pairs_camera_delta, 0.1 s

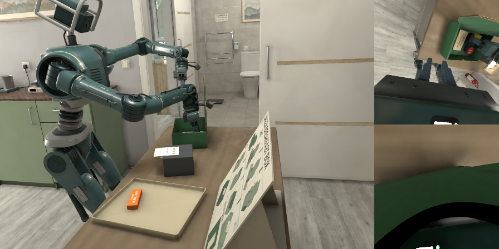R 49 50 1381, 23 93 31, -2 32 -95, 54. L -21 -166 1589, 4 100 -3, -3 -3 -100, 24. Base. Camera 522, -6 -95 -31

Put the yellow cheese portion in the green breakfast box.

R: position x=+0 y=+0 z=+0 grip=+11 | L: position x=+0 y=+0 z=+0 | base forward=+0 left=+0 turn_left=+0.0
